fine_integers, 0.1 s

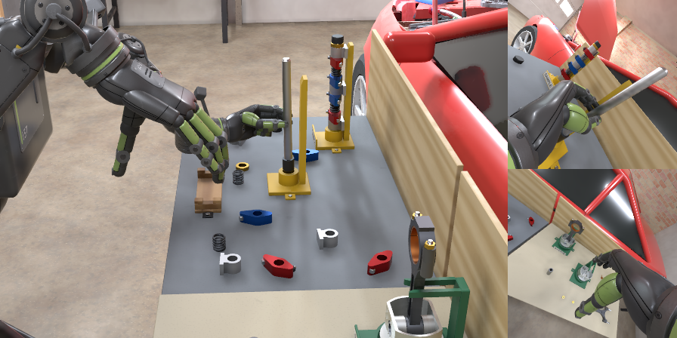R 399 -446 437, 0 0 -100, 100 0 0, 96, tips 15 -12 123, 21 106 124, 4 106 125, -13 107 122, -28 104 102. L 584 295 171, 93 -37 0, -37 -93 -5, 13, tips 15 -32 124, 24 -60 125, 7 -60 126, -10 -43 56, -22 -41 51. Base. Camera 491 -1196 816, 1 89 -46, 100 -2 -2
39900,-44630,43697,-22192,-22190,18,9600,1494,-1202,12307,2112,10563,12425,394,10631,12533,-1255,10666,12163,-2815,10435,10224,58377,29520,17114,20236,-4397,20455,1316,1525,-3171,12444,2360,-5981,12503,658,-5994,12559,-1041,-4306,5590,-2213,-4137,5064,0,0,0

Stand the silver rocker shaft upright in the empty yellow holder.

39869,-44640,43706,-22200,-22198,5,9600,1492,-1200,12307,2113,10562,12425,393,10631,12533,-1256,10666,12164,-2816,10434,10224,58383,29639,17062,20225,-4409,20484,0,2198,-6290,11133,2120,-4526,11919,539,-4455,11799,-1060,-4325,5573,-2123,-4076,5108,-5,11,1
